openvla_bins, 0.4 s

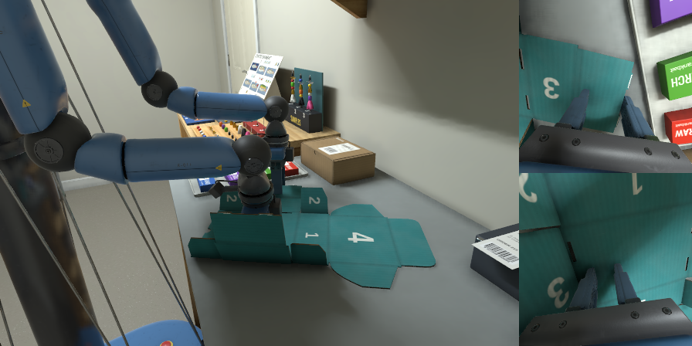R 8 152 768, 11 83 56, 16 -57 81, 30. L 57 37 1041, 6 95 32, 19 -33 93, 54. Base. Camera 449, -6 -92 -38

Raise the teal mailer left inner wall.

128 128 128 128 128 128 81 124 107 108 128 128 128 142 128 128 128
